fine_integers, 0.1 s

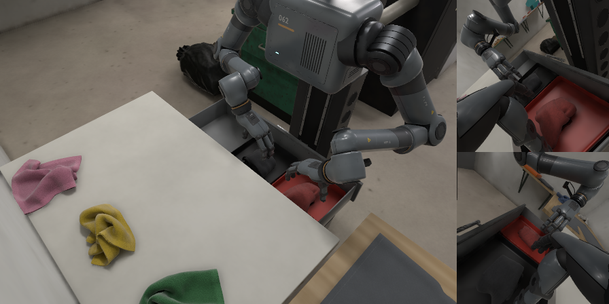R 272 -5 139, 0 1 -100, -3 100 1, 96, tips 17 -11 122, 29 101 125, 6 105 124, -18 103 121. L 281 220 137, 0 1 -100, 14 99 1, 96, tips 17 12 122, 29 -103 124, 6 -105 124, -18 -104 121. Base. Camera 872 490 953, -46 -49 -74, -73 69 0
27237,-507,13936,430,-31384,-185,9600,1683,-1082,12203,2860,10143,12455,560,10507,12394,-1763,10293,12079,28065,22003,13702,2275,31288,95,9600,1689,1166,12209,2874,-10293,12442,560,-10487,12430,-1768,-10361,12103,0,0,0

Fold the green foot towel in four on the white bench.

28841,-803,15428,431,-31384,-197,9559,1683,-1182,12203,2860,9843,12455,560,10007,12394,-1684,9927,12079,29570,22503,15193,2274,31289,70,8883,1689,466,12309,2780,-9847,12523,560,-9887,12430,-1768,-9861,12103,-3,0,-4
